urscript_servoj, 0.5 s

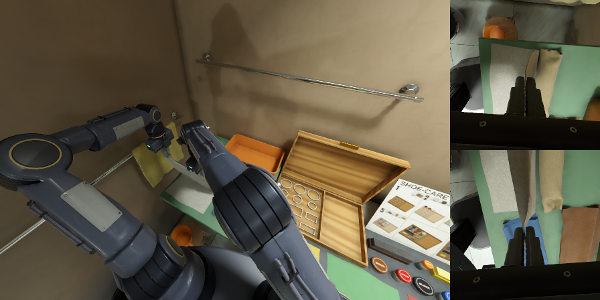R joints -72 62 -36 65 16 74 -35, 395 209 218, 5 -1 -100, 97 -24 5, 3. L joints 60 26 55 88 -42 75 -103, 450 413 218, 4 -1 -100, 97 -26 4, 2. Torso joints 580. Base. Head 15 45. Camera 51 24 736, 68 18 -71, 26 -97 0
servoj([-1.2493, 1.0821, -0.6295, 1.1293, 0.2873, 1.2971, -0.6064]) # right
rq_move(249) # right
servoj([1.0396, 0.4550, 0.9611, 1.5401, -0.7278, 1.3029, -1.7916]) # left
rq_move(250) # left
set_torso([0.580])
set_base([0.000, 0.000, 0.0000])
set_head([0.2602, 0.7865])

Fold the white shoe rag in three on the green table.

servoj([-1.2869, 1.0943, -0.5739, 1.2703, 0.3360, 1.1839, -0.5738]) # right
rq_move(248) # right
servoj([1.1226, 0.4430, 0.9249, 1.6912, -0.7571, 1.2121, -1.7960]) # left
rq_move(249) # left
set_head([0.2631, 0.7861])
